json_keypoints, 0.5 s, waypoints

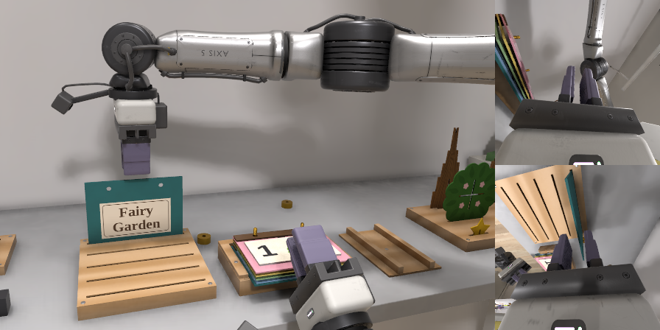R 682 -12 148, 0 0 -100, 81 -59 0, 24. L 386 -17 105, 66 -48 57, -46 34 82, 13. Base. Camera 181 430 343, 53 -80 -28, -83 -56 4
{"right": {"points": [682.1, -12.3, 268.1, 664.4, 0.9, 148.1, 699.9, -25.2, 148.1]}, "left": {"points": [306.0, 41.0, 36.6, 378.0, -11.6, 118.6, 393.2, -22.7, 91.5]}, "base": [0.0, 0.0, 0.000]}

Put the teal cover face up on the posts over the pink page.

{"right": {"points": [683.8, -12.8, 235.7, 666.2, 0.3, 115.7, 701.6, -25.8, 115.7]}, "left": {"points": [305.9, 40.9, 36.6, 377.9, -11.7, 118.6, 393.1, -22.8, 91.5]}, "base": [0.1, -0.1, 0.000]}
